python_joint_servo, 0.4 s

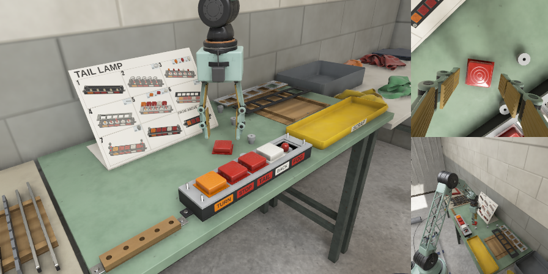R joints 11 31 110 0 39 -103, 720 -136 64, 0 0 -100, -100 -3 0, 80. Torso joints 25. Base. Camera 606 619 444, 19 -86 -46, -98 -19 -5
arm.servo_j([0.194, 0.535, 1.919, -0.002, 0.687, -1.790])
arm.gripper.move(0.080)
torso.move(0.025)
base.move(0.000, 0.000, 0.000)

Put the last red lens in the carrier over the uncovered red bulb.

arm.servo_j([0.191, 0.570, 1.941, -0.003, 0.629, -1.786])
arm.gripper.move(0.074)
